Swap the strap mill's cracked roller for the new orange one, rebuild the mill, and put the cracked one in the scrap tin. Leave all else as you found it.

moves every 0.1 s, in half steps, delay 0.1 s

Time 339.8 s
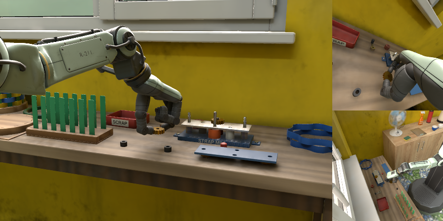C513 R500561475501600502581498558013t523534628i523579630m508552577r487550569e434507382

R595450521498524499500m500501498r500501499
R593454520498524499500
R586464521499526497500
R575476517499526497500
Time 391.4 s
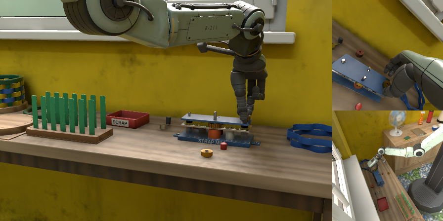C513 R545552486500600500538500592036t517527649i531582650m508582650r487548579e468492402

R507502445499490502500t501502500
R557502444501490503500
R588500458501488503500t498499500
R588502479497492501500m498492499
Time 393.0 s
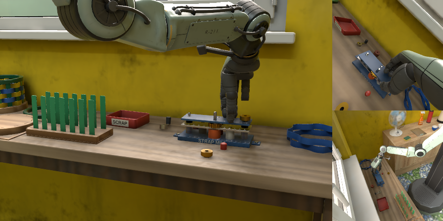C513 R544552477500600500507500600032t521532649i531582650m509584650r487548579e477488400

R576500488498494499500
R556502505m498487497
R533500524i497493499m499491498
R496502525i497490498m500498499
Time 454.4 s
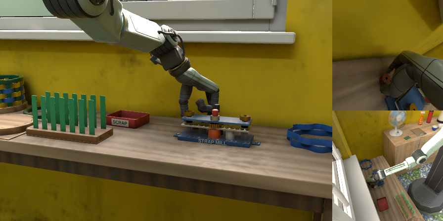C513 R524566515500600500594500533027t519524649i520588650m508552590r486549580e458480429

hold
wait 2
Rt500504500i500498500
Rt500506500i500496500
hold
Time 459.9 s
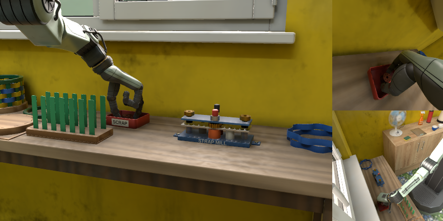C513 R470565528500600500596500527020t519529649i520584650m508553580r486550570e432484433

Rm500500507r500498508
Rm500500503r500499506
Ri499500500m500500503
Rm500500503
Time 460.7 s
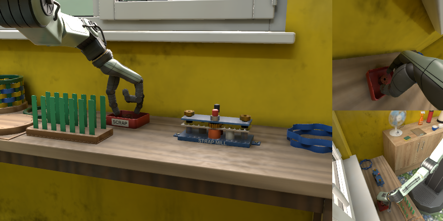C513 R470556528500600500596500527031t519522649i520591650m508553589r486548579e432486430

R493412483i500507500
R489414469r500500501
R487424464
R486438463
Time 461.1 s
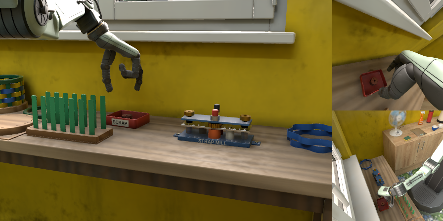C513 R468537522500600501596500527042t519514649i520598650m507553590r486548580e431491424

R488456467
R491474475
R492486485
hold
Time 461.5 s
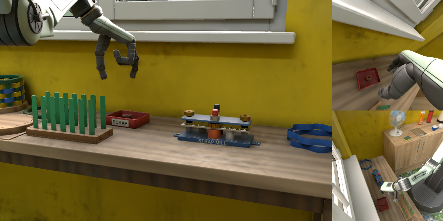C513 R465530516500600500596500527042t519514649i520598650m507553590r486548580e430494420

hold
hold
hold
hold
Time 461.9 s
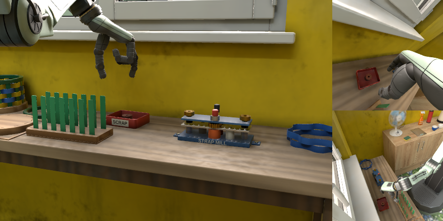C513 R465530516500600500596500527042t519514649i520598650m507553590r486548580e430493420

hold
hold
hold
hold
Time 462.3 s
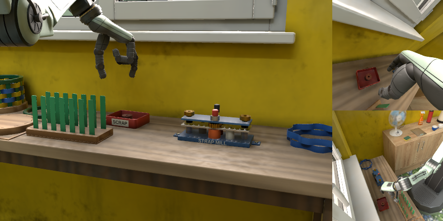C513 R465530516500600500596500527042t519514649i520598650m507553590r486548580e430493420

hold
hold
hold
hold
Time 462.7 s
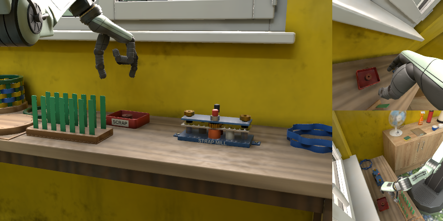C513 R465530516500600500596500527042t519514649i520598650m507553590r486548580e430493421

done
